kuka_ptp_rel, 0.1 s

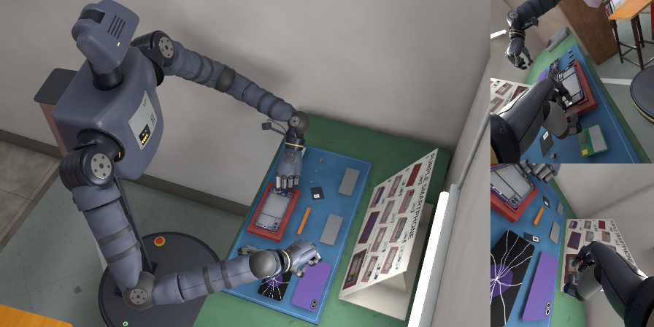R joints 32 34 -35 87 67 -49 -57, 622 -159 105, 43 5 -90, 32 92 21, 8, tips 17 31 106, 18 63 108, 7 44 74, -9 40 66, -21 39 59. L joints 28 35 -38 84 89 -72 -74, 476 145 32, -1 -18 -98, 4 98 -18, 17, tips 17 -26 106, 16 -71 113, 6 -43 74, -10 -40 66, -21 -39 59. Torso joints 823. Camera 719 -955 1548, -20 60 -78, 96 26 -5

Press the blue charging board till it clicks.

R: PTP_REL {A1 0.04, A2 -0.07, A3 -0.05, A4 -0.06, A5 -0.07, A6 0.00, A7 0.03}
R: GRIP(7.3)
L: PTP_REL {A1 0.08, A2 0.01, A3 0.05, A4 -0.06, A5 0.07, A6 -0.10, A7 -0.01}
L: GRIP(17.1)
L: SET_index({index_x 0.8, index_y 1.4, index_z -2.3})
